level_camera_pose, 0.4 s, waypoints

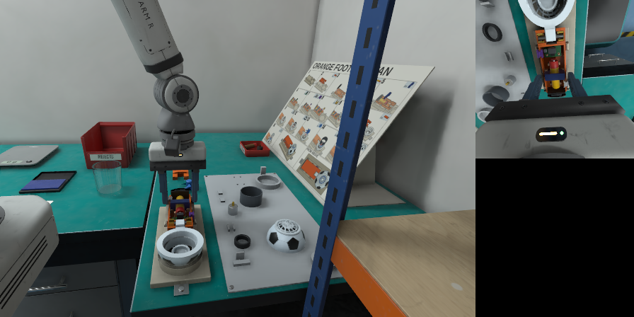R -112 291 510, 1 100 0, -98 1 -20, 52. Base. Camera 359, 2 36 93, 100 -5 0
R472573378501600500402501480052 B500500500

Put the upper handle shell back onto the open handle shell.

R469567394500600500402500480052
